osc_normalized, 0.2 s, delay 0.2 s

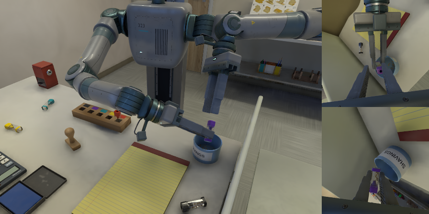R 586 339 96, -24 87 -44, -63 -48 -61, 21. L 552 336 167, 59 -4 -81, -69 -55 -47, 34. Base. Camera 1122 355 531, -80 -25 -54, -30 95 1

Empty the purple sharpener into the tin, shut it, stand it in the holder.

[0.001, 0.006, -0.004, 0.007, 0.008, -0.001, 1.00, 0.020, 0.012, -0.040, 0.007, -0.011, -0.007, 0.46, 0.000, 0.000, 0.000]
